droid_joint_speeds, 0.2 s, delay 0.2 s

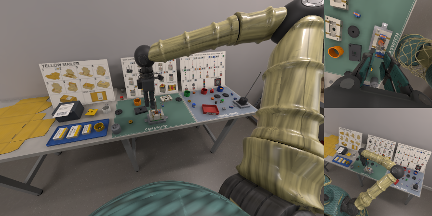R joints 137 41 55 121 -60 -74 -17, 590 -133 149, -1 0 -100, -99 14 1, 23. Torso joints 421. Base. Camera 129 -30 517, 70 -27 -66, -36 -93 0

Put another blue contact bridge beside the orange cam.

[0.00, 0.01, -0.01, 0.00, 0.00, 0.00, 0.00, 0.88, 0.000, 0.000, 0.000, 0.00]
